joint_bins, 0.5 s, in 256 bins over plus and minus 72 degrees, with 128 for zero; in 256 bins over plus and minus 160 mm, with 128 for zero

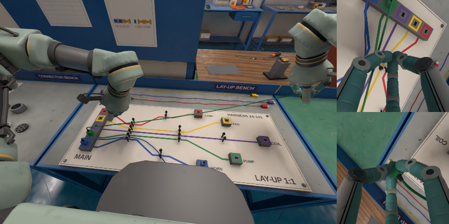R joints 127 47 -127 99 -138 128 86, 491 -441 1041, 0 -56 -83, 0 83 -56, 9, tips 0 -8 144, 14 5 146, -14 5 146. L joints 110 38 -105 129 -135 133 100, 396 253 967, 8 46 -88, 46 77 44, 0, tips 0 7 147, 7 -4 147, -7 -4 147. Torso joints 309. Base. Camera 104 7 1341, 66 7 -75, 10 -99 0

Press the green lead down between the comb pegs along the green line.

128 128 128 128 128 128 127 0 128 128 128 128 128 128 128 128 128 127 101 121 106 138 139 172 0 128 128 128 128 128 128 128 128 128 127 128 128 128
